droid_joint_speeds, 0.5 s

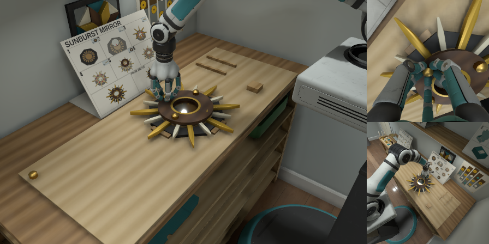R joints -20 58 82 0 40 -163, 637 212 69, 1 0 -100, -100 -6 -1, 23, tips 0 -18 148, 18 -6 147, 12 16 148, -12 17 148, -19 -6 148. Torso joints 788. Base. Camera -111 902 743, 54 -57 -62, -72 -69 1

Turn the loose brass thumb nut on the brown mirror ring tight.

[0.01, 0.00, 0.00, 0.02, -0.01, 1.58, 0.97, 0.000, 0.018, -0.014, -0.024, 0.007, -0.016, -0.016, -0.022, -0.019, 0.018, -0.027, -0.019, 0.026, 0.009, -0.019, 0.000, 0.000, 0.000, 0.000]
